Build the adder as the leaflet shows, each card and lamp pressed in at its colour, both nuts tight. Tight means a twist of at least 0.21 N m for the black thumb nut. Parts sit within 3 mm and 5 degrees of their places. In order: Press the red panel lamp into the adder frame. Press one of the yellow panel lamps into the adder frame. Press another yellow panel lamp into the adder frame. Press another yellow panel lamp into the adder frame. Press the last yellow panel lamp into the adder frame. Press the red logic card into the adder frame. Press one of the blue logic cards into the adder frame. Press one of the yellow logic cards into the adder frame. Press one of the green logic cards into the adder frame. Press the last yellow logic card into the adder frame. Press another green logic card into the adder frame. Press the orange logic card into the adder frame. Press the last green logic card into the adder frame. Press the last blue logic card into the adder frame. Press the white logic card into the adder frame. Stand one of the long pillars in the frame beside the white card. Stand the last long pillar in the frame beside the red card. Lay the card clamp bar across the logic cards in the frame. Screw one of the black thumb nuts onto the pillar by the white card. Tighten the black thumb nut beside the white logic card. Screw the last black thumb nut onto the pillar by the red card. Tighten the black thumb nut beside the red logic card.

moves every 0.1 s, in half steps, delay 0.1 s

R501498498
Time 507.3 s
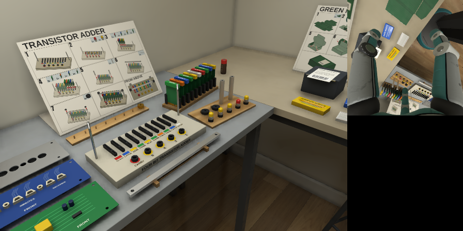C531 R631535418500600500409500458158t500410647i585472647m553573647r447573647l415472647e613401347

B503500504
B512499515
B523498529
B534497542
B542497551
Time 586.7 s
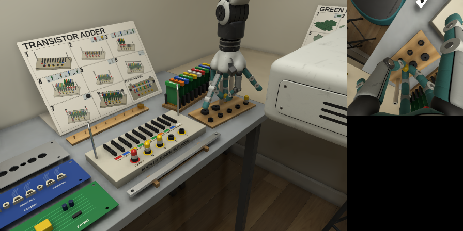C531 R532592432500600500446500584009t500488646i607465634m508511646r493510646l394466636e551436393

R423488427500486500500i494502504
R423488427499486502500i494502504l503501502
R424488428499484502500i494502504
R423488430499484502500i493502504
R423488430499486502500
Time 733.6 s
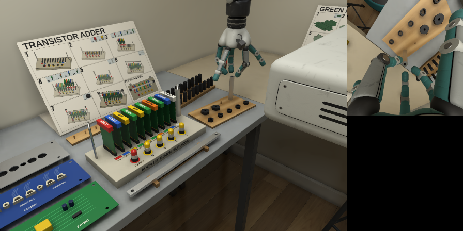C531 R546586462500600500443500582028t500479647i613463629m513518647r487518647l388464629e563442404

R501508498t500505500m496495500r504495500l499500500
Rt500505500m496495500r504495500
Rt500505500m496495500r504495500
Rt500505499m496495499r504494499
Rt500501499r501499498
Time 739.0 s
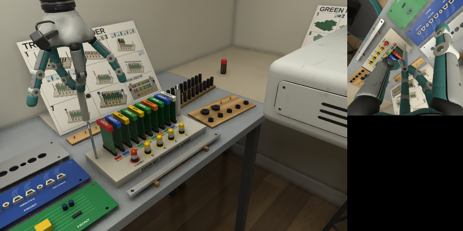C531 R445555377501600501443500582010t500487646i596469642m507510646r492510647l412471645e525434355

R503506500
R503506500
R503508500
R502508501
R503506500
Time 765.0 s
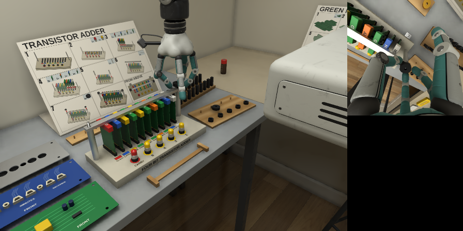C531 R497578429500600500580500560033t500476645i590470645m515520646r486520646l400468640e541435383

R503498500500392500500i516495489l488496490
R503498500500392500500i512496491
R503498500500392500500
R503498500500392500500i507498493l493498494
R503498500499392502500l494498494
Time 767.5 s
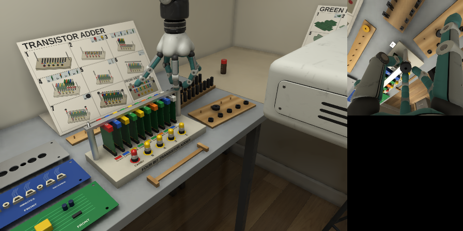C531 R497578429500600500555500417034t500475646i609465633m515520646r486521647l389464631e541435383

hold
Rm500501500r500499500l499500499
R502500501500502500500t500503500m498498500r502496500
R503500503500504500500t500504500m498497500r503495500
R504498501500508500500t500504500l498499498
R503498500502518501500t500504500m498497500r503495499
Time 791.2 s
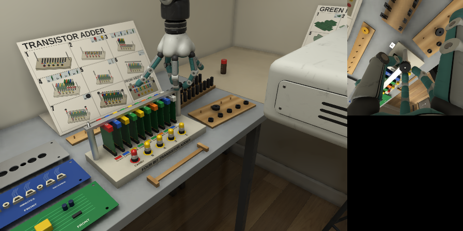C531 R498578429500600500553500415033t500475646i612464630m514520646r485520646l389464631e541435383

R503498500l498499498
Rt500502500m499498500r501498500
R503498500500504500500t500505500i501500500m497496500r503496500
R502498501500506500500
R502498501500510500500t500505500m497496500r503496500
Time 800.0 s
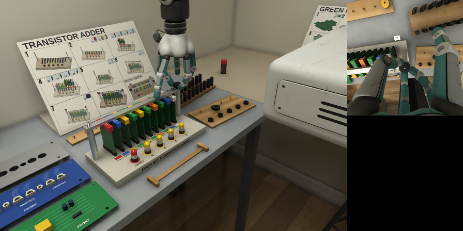C531 R498578429500600500594500466020t500483645i589471645m509516646r487515646l409470645e541435383

R501496496499528502500t502520487
R503494497498528499500t502520487
R501496496498528499500t502520487
R501496496500526500500t502520487
R501494496500516500500t502520487m482488487
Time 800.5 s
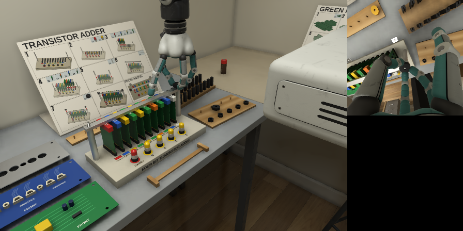C531 R498578429500600500582500443020t500483645i589471645m510515646r489516646l409470645e541435383

Rt502520487
Rt502520487
Rt501520487
Rt501520487
Rt501520487
Rt501520487
R501498498500500500500t501520487
Rt501520487
Rt501520487
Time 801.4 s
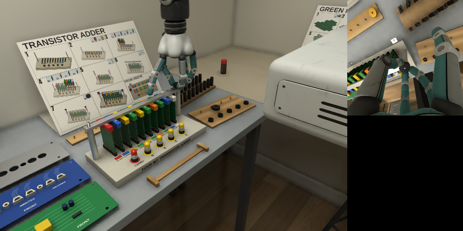C531 R498578429500600500581500442020t500483645i589471645m510515646r489516646l409470645e540435384

Rt501520487
R503498500500500500500t501520487
Rt501520487
R501498498t501520488m483488488
Rt501520488
R503498500500500500500t501520488
Rt501520488
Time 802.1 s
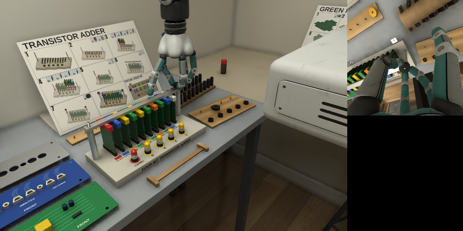C531 R498578429500600500582500442020t500483645i589471645m510515646r488515646l409470645e540435384

Rt501520487
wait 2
R503496497t501510494m491493494r506490494
R501494496t500500501m500499500r500499500
R501494496499496502500t500499500m500501500r500501500
R503496497499484502500r499501500
R501498498500454500500t500500499m499501499
R501498498502422501500t500500499m499501499r499501500
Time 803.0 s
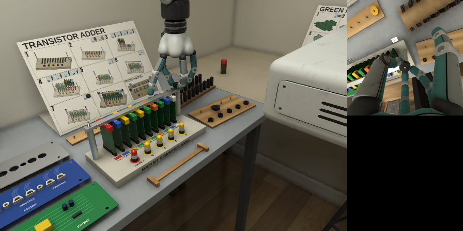C531 R498578429500600499587500450024t500480646i589471645m511516646r488517646l409470645e541435383

R501498498502406501500t500498499m501503499r498503500
R503498500500402500500t500497499m502502499
R503498500500402500500r499502500
R503498500500402500500t500499500
R503498500500402500500i508497496m501501501l493498496
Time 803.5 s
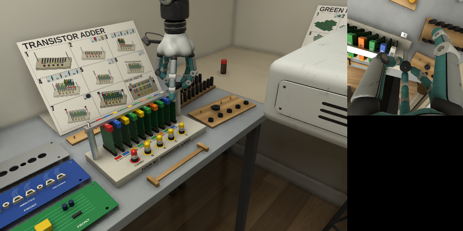C531 R498578429500600500597500525030t500477645i589471645m512519645r486519646l409470645e541435383

R503498500500402500500t500499501i513496492m501501501l488496492
R503498500499402502500i515495491m502501501r500501500l487496492
R503498500499402502500i513496491l487496491
R502498501500402500500i512496491l489497491
R502498501500402500500t500499500i508497493
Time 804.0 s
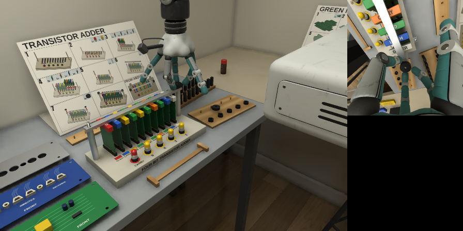C531 R498578429500600500532500595033t500476646i605466636m514520646r486520646l394465635e541435383

R503498500500402500500
R503498500500408500500i502499498
R503498500500442500500i503499497l493498494
hold
hold
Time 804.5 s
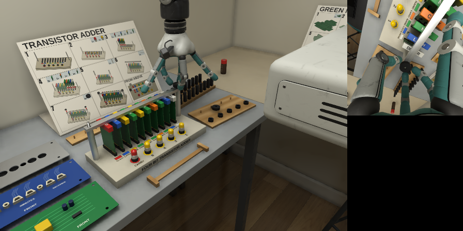C531 R498578429500600500462500593034t500475646i611464631m514520646r486520646l391465633e541435383

R503498500500500500500l497499497
hold
Rt500501500i502500498m500499500r500499500l500500499
Rt500504500m498497500r502496500
R500498500500502503500
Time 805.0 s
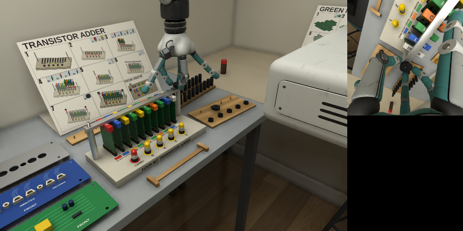C531 R498578429500600500462500593032t500476646i611464631m514520646r486519646l390465632e541435383

Rt500504500i502499498m498497500r503496500
Rt500504500m497497500r503496500
Rt500504501m498497501r501500500
R503500500500502500500t500499500m497497500
R503500500500514500500m497496500r500501499
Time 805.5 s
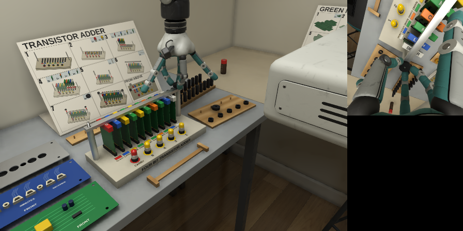C531 R497578429499600500464500593024t500480647i611464630m511516647r487517647l391465633e541435383

R503500500500524500500t500506497m497496497r504495497
R503500500500528500500t500516493i498501501m493490494r509488494l499499499
R504498498500530500500t500521489i495502505m490487490r511484491l502500502
R503498500500530500500t500518490i493502506m490488491r509486492l505501504
R503498500500530500500i494502505m488488491l506502504
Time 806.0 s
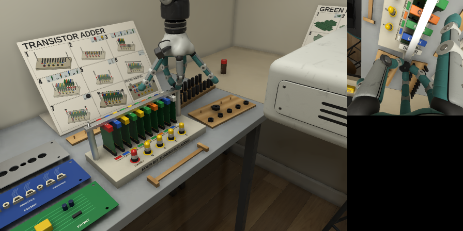C531 R497578429500600500488500599021t500482646i607466635m513513646r491517646l394465635e541435383

R503498500500530500500t500519489i494502504m486488490r508484490l505502504
R503498500500528500500t500521487i495501503m483487488r508481489l505502504
R502498501500522500500t500523485i497501502m481486486r508479487l506502504
R500498500500516500500i495502503m480487486r507479488l504501502
R503498500500498500500t501523485i494502504m479488486r506479488l501500500
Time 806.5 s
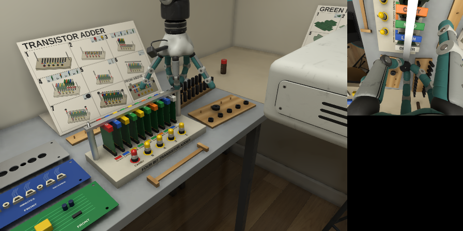C531 R498578429500600500509500600021t500482646i600468640m515511646r494517646l403468641e541435383

Rt501523485m478488486r505479488l502501501
Rt501523485i496501502l505502503
hold
Rt501523485m477489486r505478488
Rt501519489i499500501m482489489r506483491
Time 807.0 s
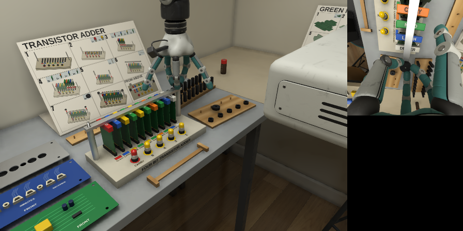C531 R498578429500600500505500600021t500483646i593470643m515512646r493517646l407470644e541435383

Rt500507496i500500501m493496497r501493497l499500500
Rt500499500i501500500m501500500r500501500l498499499
hold
Ri502499498m500501500r499500500
Rt500500499i502499499r499500500
R501496498t500498499i502499498m500503499r498501499
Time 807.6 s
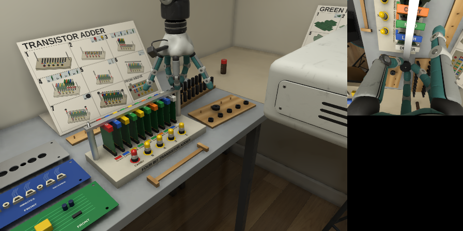C531 R498578429500600500505500600025t500480647i592470645m517513647r493519646l405469643e541435383

R503474500t500493500i505498497m502507500r494504500l495499497
R504448501500496500500t500491500i510497493m501510500r491505500l490497493
R513432506500480500500t500494500i518494487m500508500r492504500l486496490
R524432509500460500500t500497500r495501500l488496490
R534452515500440500500i511497491l491497492
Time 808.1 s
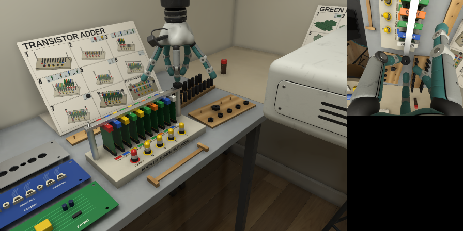C531 R499567429500600500496500600040t500472646i601467639m517522646r485523646l395466636e547428378

R540478517500426500500i504499497l495498495
R545498518500420500500i505499495r500500501
R545506518500420500500l498499498
R543514520500418500500i504499496m499500500
R545524518500418500500
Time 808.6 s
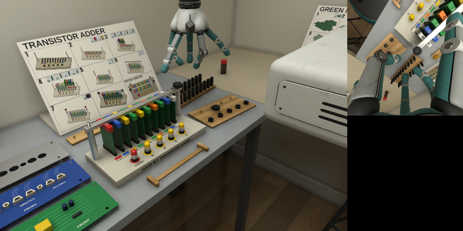C531 R510564434500600500433500574041t500472646i611464631m517523646r483523647l388464630e552427379

R545536518500418500500
R545544518501418498500
R543552520503418500500
R543558517500418500500
R543562517500418500500
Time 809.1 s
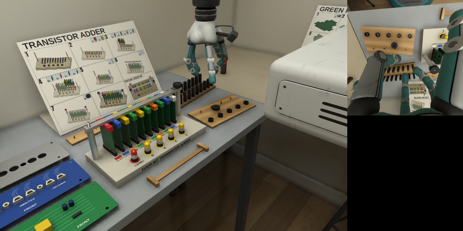C531 R521576439500600500400500508041t500472646i613464629m516523646r483523647l388463629e553432388

R542566518502420501500
R536578516502434501500
R527588511501450498500
R515576504501472498500
R507552501502488501500
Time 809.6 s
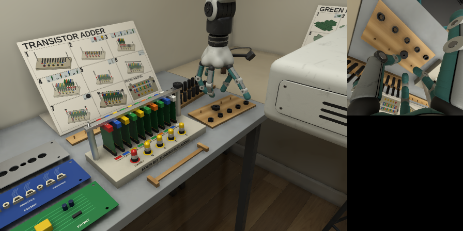C531 R529594443500600500412500453040t500472646i613464629m516523646r483523647l388463629e552442399

R504526498502498501500
hold
hold
hold
hold
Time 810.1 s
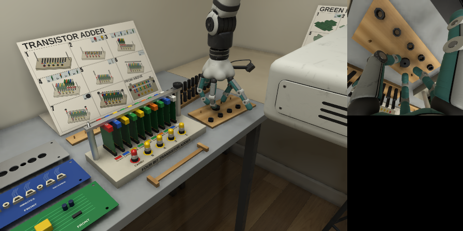C531 R530602443500600500414500449040t500472646i613464629m516523646r483523647l388463629e550447403

R500510500t500502501m499498501r502497500
R500522500t500504501m498497501r503495500
R501526498t500504500m498496500
R501520498t500506500m497495500r504495500
R501510498500498500500t500506500m497495500r504495500
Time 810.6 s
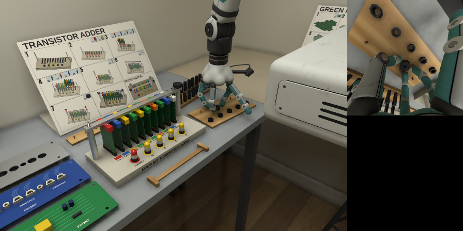C531 R530606443500600500414500449033t500475647i613464629m515520647r486519647l388463629e549450405

Rt500505500m497496500r504495500
R503500500500500500500t500506500m496495500r504495500
R503500500500502500500t500501499m498497499r501499499
Rt500508496i498500502m495494496r504494496l501501502
R501498498t500515491i496501504m492489492r508489492l503501503
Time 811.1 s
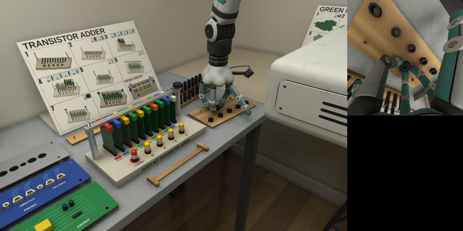C531 R530607443500600500414500449023t500480647i613464629m512516647r489515647l387463629e549451406

R501476498t500520488i494502505m489486490r511485490l506502505
R498448496500496500500i494502505r511486490l506502505
R490420490500490500500i494502505m490487491l506502505
R480404481500484500500i494502505l506502505
R466400469500476500500i494502504l506502505
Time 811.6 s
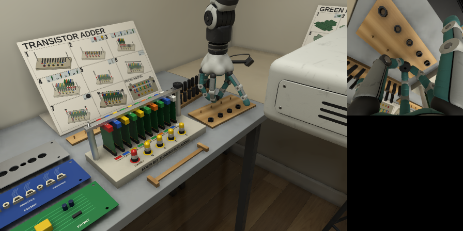C531 R528595442500600500416500445020t500482646i605466635m511515646r489514646l394466635e550444401

R455406461500470500500i494502504l506502504
R447414457500464500500i494502504l506502504
R443420453498460499500i493502504l507502504
R436434448498456499500i493502504l507502504
R429450442499452502500
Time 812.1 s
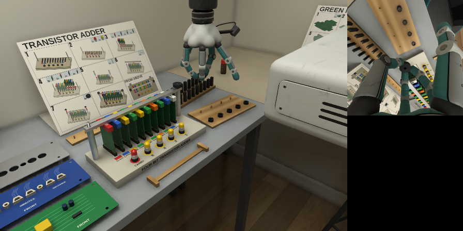C531 R514571431500600501438501422020t500482646i596469642m511515646r489514646l403469641e551429382

R422466437499446502500i495502503l505502503
R418478433500444500500
R416490432500442500500
R416496432499442502500
R418498433499442502500
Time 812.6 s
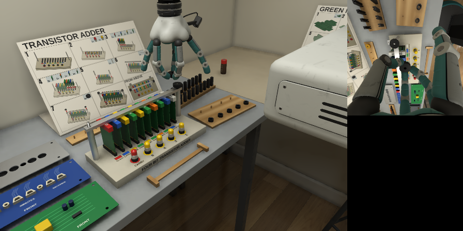C531 R490565412500600501489501401020t500482646i590471645m511515646r489514646l409471645e543426370

R418498433499442502500
R418498433499442502500
R418498433499442502500
R418498433499444502500
R416498432500444500500
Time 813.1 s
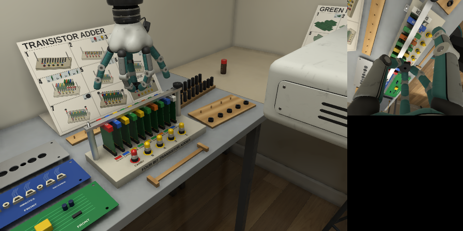C531 R467565395500600500542500409020t500482646i590471645m511515646r489514646l409471645e532430363

R416498432500442500500
R419500434499442502500
R430516443499450502500
R445534453499460502500
R467540471499476502500t500518490r512487490
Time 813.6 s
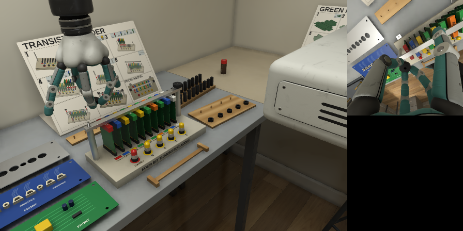C531 R448568380501600501577500436020t500482646i590471645m511515646r489514646l409471645e523437358

R488534490
R501520498
hold
R503498500
hold
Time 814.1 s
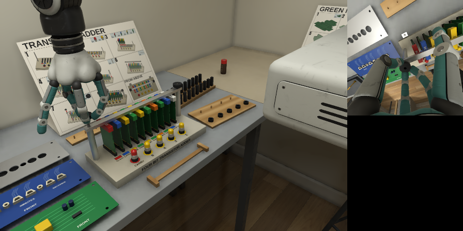C531 R444574377500600500581500442020t500482646i590471645m511515646r490514646l409471645e517442357

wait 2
R503500500500498500500
R504502498
R505506497
R504508498
R503510500
